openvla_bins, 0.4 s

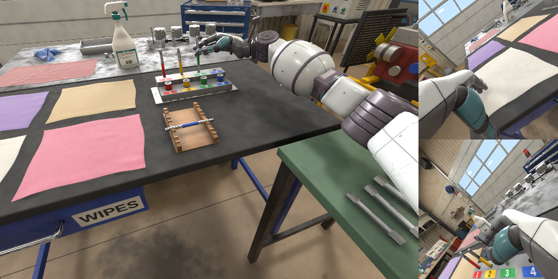R -38 -341 748, -92 37 -11, -34 -64 69, 4, tips 22 45 153, 30 69 154, 5 69 154. L -677 162 334, 0 75 66, 30 63 -72, 119, tips 21 13 152, 30 -130 154, 6 -130 154. Base. Head -17 41. Camera 1234, 0 -75 -66

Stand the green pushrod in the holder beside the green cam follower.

128 134 133 128 128 128 0 128 128 128 128 128 128 128 128 128 128 128 128 128 128 128 255 128 128 128 128 128 128 128 128 128 128 128 128 128 128
